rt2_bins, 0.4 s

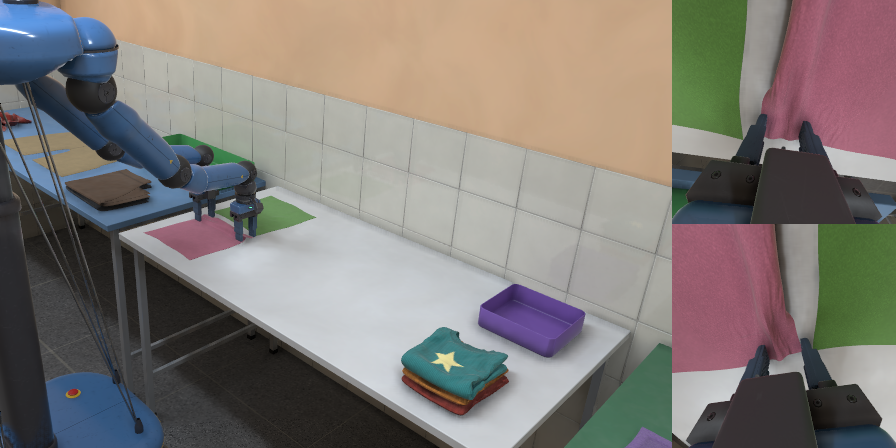R 624 -110 15, 0 0 -100, 100 2 0, 47. L 618 115 13, 0 0 -100, -100 -1 0, 47. Base. Camera -638 -1684 953, 67 62 -40, 69 -72 5

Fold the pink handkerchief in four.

0 126 128 139 128 128 128 120 125 128 140 128 128 129 119 128 128 128
